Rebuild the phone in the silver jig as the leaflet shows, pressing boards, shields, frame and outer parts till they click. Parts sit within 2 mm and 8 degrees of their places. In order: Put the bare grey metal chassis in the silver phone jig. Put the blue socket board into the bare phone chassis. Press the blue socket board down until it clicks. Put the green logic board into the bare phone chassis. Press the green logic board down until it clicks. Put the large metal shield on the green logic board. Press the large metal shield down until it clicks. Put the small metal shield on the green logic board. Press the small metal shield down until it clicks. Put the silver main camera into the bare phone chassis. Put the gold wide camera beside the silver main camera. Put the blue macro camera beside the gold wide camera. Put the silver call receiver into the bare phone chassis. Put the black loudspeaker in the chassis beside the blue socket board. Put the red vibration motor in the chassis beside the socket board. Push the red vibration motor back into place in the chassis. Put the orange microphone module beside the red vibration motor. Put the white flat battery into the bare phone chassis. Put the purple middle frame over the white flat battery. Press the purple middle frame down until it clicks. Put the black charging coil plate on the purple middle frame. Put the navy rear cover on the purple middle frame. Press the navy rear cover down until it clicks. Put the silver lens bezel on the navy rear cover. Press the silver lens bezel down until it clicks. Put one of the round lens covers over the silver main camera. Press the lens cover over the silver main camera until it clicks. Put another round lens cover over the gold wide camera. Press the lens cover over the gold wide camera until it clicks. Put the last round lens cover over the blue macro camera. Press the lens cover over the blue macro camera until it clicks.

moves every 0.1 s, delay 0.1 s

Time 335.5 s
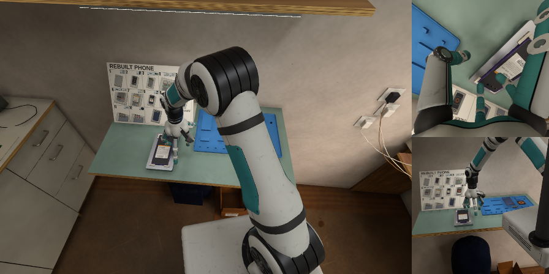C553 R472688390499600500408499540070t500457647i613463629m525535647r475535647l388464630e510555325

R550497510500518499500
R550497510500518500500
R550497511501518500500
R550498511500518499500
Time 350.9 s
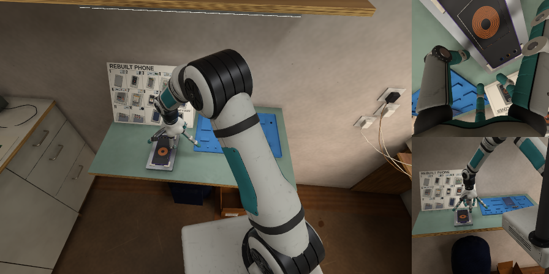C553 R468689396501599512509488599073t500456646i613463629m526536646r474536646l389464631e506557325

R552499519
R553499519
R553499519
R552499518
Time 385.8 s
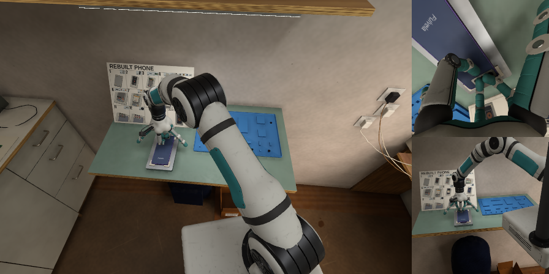C553 R447698399500600493509507599010t500486632i612464629m508509631r492510631l388463629e495577335

R501498498m506511505r496510505
R502496499m506510505r496510505
R503494500
R509491499m503505503r497505503
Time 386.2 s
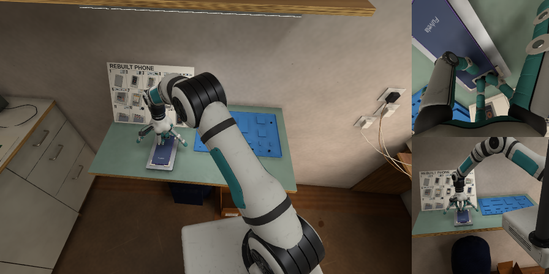C553 R447697399500600492509508599024t500482632i612464629m512518634r489517634l388463629e495576334

R518489497m501501501r499501501
R533489495501500500500m498496498r501496498
R544490494m497494497r502495497
R550493493501500500500
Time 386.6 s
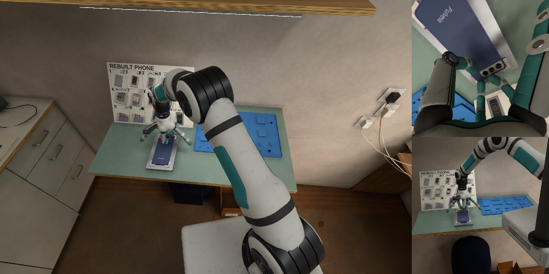C553 R457693397500600493509507599026t500482632i612464629m513519635r488518635l388463629e502567332

R552495493r501497498
R553496493501500500500
R552496493
R552497492501499499500
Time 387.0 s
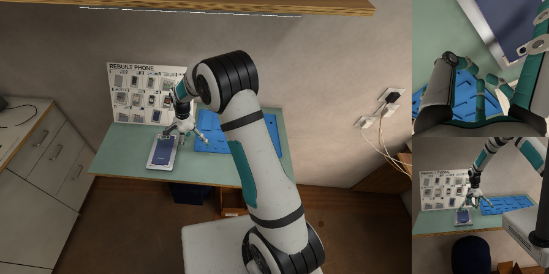C553 R479691395499600495509505599021t500482632i612464629m511515633r489515633l388463629e513559330

R552498493501499499500
R552498493501500499500
R552498493
R552498493501500500500
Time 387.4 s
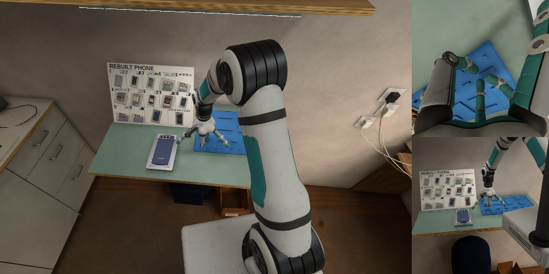C553 R501691392500600496509504600021t500482632i612464629m511515633r489515633l388463629e523553328

R553499493501500500500
R553499493502500499500
R552500493
R551500493
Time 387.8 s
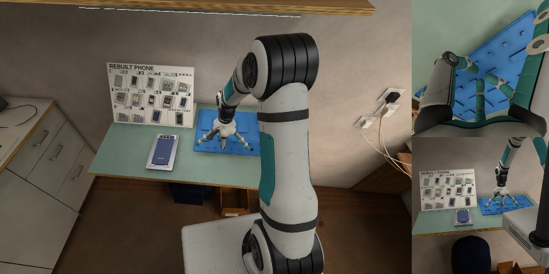C553 R523691390500600498508502600021t500482632i612464629m511515633r489515633l388463629e533550326

R551500493501500500500
R550500494
R546501494501500499500
R535501495
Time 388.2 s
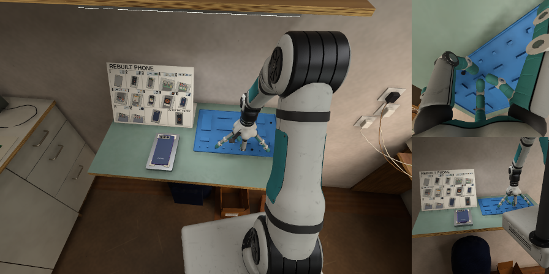C553 R544691388499600499508501600021t500482632i612464629m511515633r489515633l388463629e542549325

R522501496501500499500
R512501498
R506500498
hold
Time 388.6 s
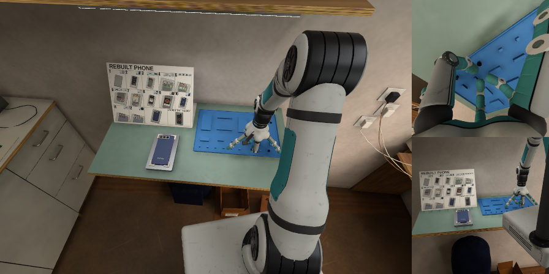C553 R553692387500600500508500600021t500482632i612464629m511515633r489515633l388463629e545549324

hold
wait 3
R500500499
R499500499
hold
